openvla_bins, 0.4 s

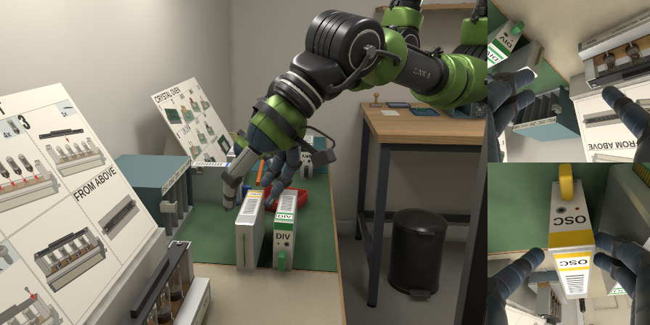R 18 77 872, -5 99 -15, 99 2 -16, 50, tips 0 -34 145, 12 33 147, -12 33 147. L 13 42 601, -28 78 56, -70 24 -67, 69, tips 0 44 146, 12 -43 147, -12 -43 147. Base. Camera 1286, -2 -95 -31

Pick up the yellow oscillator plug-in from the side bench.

131 129 127 128 128 128 70 128 134 128 128 120 128 128 121 128 128 128 128 128 128 128 141 128 128 128 128 128 128 128 128 128 128 128 128
